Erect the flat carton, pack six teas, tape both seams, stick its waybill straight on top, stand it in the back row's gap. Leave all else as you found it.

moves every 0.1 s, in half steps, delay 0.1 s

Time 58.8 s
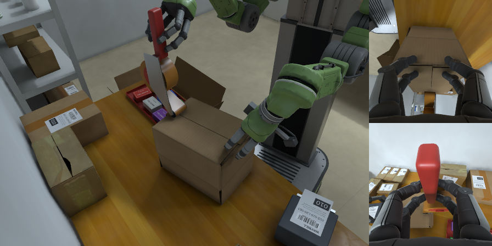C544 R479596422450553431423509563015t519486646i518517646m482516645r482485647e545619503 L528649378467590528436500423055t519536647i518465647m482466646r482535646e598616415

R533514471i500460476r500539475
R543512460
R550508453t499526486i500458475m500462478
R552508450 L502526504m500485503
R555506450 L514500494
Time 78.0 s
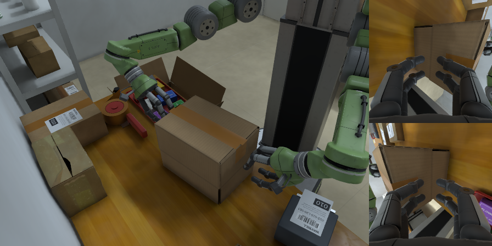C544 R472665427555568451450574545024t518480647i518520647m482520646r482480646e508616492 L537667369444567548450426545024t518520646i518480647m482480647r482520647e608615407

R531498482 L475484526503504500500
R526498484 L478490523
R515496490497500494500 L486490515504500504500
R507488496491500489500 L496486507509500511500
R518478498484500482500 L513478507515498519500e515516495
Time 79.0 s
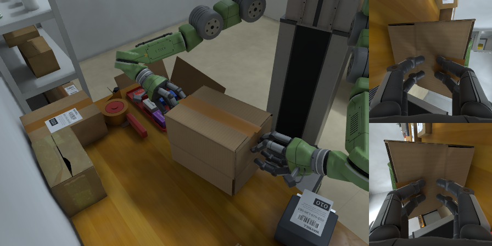C544 R489656423571535439473594523019t519484645i518520647m482520646r482482646e513618494 L543656376428535560473406523021t518517646i518480647m482480647r482516645e615618410

R562480492448490470500e515532495 L550480517517500555500t500506502r500508503e523518499
R535492495438492513500t499490503r500496501 L522492512473502557500t500506502r500509503
R516498498429496546500 L500496508438502560500
R510500498424498557500t499493502i500502500r500499500 L493496507427500560500r500508503
R510500498424498560500 L495498509424500560500m500497501
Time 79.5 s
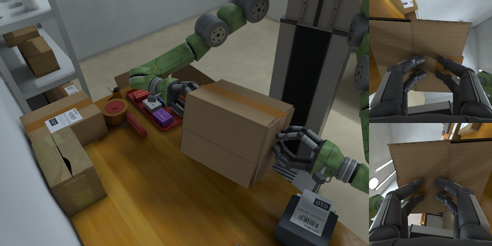C544 R500650422578500437479594473023t519479647i518518646m482520646r482479647e517626495 L555651379422500562522406527025t518521647i518480647m482482646r482519646e621624410

R508500497424498563500i500503501 L496498507424500560500t500502500
R508500497424498563500t500498500i500501500r500501499 L495498506424500560500m500496501
R508500497425498562500t500505499i500494499m500494499r500507498 L495498506424500560500i500499500
R508500497425500562500t500510497i500488496m500489496r500513496 L496498507425500562500
R510500498425500562500t500515495i500482493m500483493r500518493 L496498507425500562500t501500500m500497501
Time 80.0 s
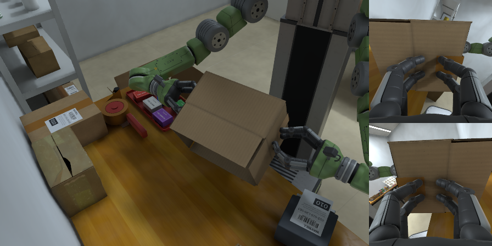C544 R500650422579499438442534426026t518477647i518519646m482519646r482480646e518631495 L554651379422500563559466573025t518522647i518481647m482481646r482520646e622629412

R510500498425500562500t500511497m500485494r500515494 L496498507425498562500t500498499
R507500498425500562500t500491505i500511504m500510504r500491504 L496498507425500562500
R504500498424500563500t500484507i500515506 L497498506424500560500t500498500i500499500m500497502r500497499
R504498498423502562500t500482507 L497498506424502560500r500496498
R507500498424502560500t500485505r500491502 L496498507425502562500i500499500r500495499
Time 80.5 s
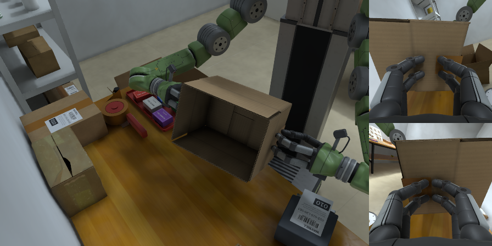C544 R501651422579500438447450432011t519487644i518514645m482514645r482487645e519635496 L554651379422501562554550568025t518521646i518480646m482479646r482525648e622634413

R508498497424500560500i500505501r500495501 L495498509425502562500r500496499
R507502496424500560500t499493502 L496504510425502562500i500501500m500501501r500496500
R507510496424502560500i500505502m500503501r500501500 L495510509424502560500i500501500
R490524493447500557500t499497501i500505502m500504501 L480526503432502537500m500503500r500496500
R459540489492496553500t499499500i500506501 L457542496448504497500m500504500
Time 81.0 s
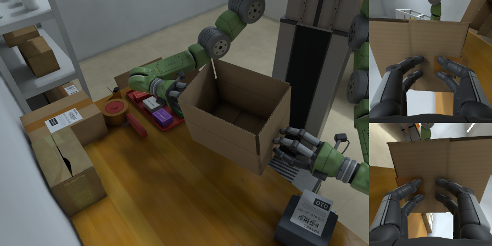C544 R501652422579501438490402486027t518475648i518518646m482518646r482478647e519639496 L555651378421501562511599513024t519519647i518480646m482476647r482521646e622638414

R432552482524496550500i500507502m500505501 L435554488459502464500r500499500
R416560479535498550500t500505499m500505502 L423560483462498453500i500498501r500501500
R413562479537500548500t501506499i500507503m500506502 L422564481460498452500i500496501m500495502r500502500
R419560478535500547500t501505499 L427562484463498454500i500495502m500494503
R436554484530500542500 L442554486469496460500i500495502m500493502
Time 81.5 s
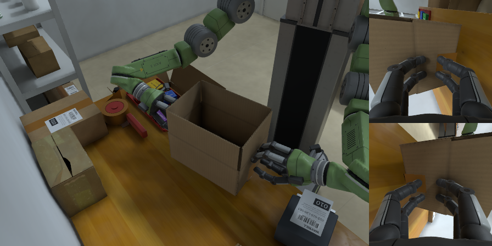C544 R485665418574537444529407478027t518476648i518519646m482519646r482480647e505631488 L541665375427537557529593478021t519520647i518483645m482485646r482519646e614636410

R457544487524500533500i500506502m500505501 L460546493475496468500i500494502m500492502
R479536494516500524500 L477536498482498481500i500494502m500491502
R494524497 L492524500490500490500i500494502m500491502
R499512501i500507502 L501514499i500494502m500491502
R493502507 L511504494
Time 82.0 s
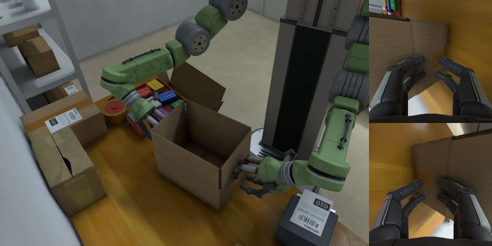C544 R471679416560566455553425461024t519479647i518520647m482520646r482480647e500626482 L530678371441567545553575460024t519520647i518481647m482482647r482520646e607635410

R486486512i500505501 L518488490
R479462516i500501500m500499500 L522462485i500501499m500499500
R483436515i500496499m500497500 L521438489i500503499m500504499
R495416511m500496499 L513416495500500500500m500505499
R503408506501500501500i500496499 L506408500i500502499
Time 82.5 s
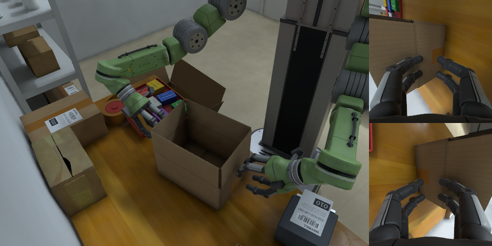C544 R467672418560567455553426460029t519479647i518524648m482523647r482480647e498623483 L534672368441567544554574459027t519520647i518478647m482476648r482520646e608633409

R503408503 L503410500m500502499
R503430500 L501430501
R503464500 L500464500
hold
R501498501 L501500501
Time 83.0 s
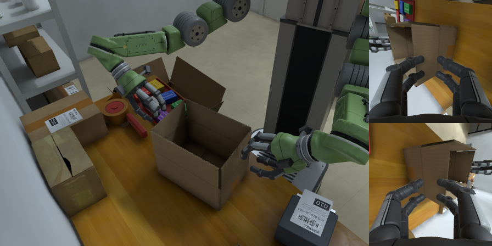C544 R467654419559568456554426459025t519479647i518521647m482520646r482480647e498617484 L535654368441568544554574459025t519520647i518480646m482480647r482520646e607627407

hold
R503492503e499496499 L503494503e499496499
R503480503e499484499 L503480503e499486499
R501466501e499472499 L501466501e497474497
R501462501e499466499 L503462500e497468497
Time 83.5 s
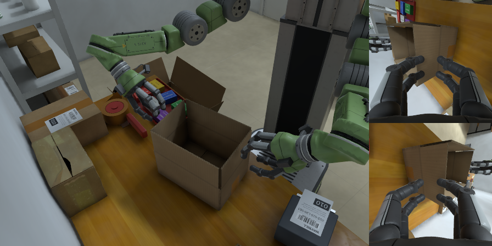C544 R467652419559567456554426459025t519479647i518521647m482520646r482480647e498616484 L535652368441567545554574459025t519520647i518480646m482480647r482520646e607626407

R503464503e499468499 L503466500e498468496
R504476501e499474499 L503476500e499472499
Re500484497 Le500482500
hold
R501498501
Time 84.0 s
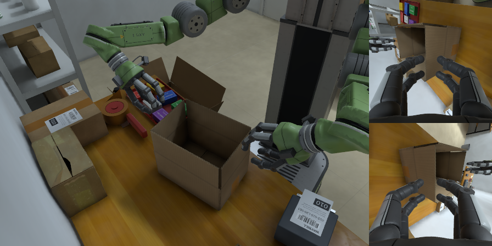C544 R467645419559567456554426459025t519479647i518521647m482520646r482480647e498609483 L535645368441567544554574459025t519520647i518480646m482480647r482520646e607619407

hold
hold
R512502528516520507500t500495499i500505499m500505500r500495499 L507494498483516506500t500505500i500495500m500495500r500506500
R521508553530538512500t500490499i500510499m500511500r500489499 L513492495465534511500t500510500i500490500m500490500r500511500
R527510564536548512500t500485500i500515500m500516500r500484500 L517490494457542514500
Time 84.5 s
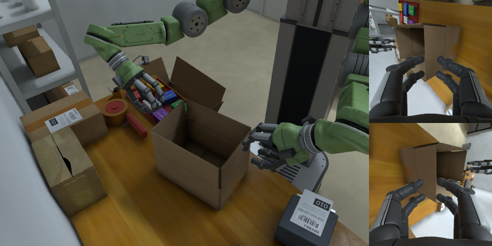C544 R467646420556570456553429454026t519479647i518521647m482521646r482479647e500610485 L535645367442568544551573454026t519521647i518479646m482479647r482521646e607619407

R526508563536550509500 L517488494457544514500
R522510559535552503500 L515490492458548513500
R520514555535552500500 L514492491458548510500
R519526553534554499500 L512492490461548510500
R520536555531554499500 L513492493462548508500
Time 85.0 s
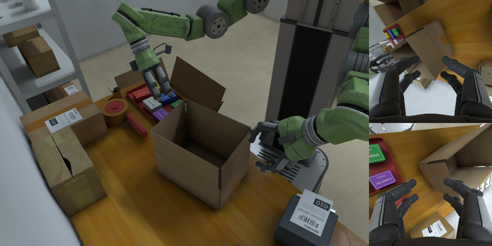C544 R472650436531587461526453416055t519464647i518536647m482536646r482464647e518618495 L539643365450578538515551415044t519530647i518470646m482470647r482531646e606618406

R520544555527552501500 L514490494462548508500e493486499
R520546555526552502500 L515490492462550508500
R520550555524556504500 L515490492465552508500
R520552555523556505500 L515492492466554507500
R520552555521556504500 L513492493468554505500
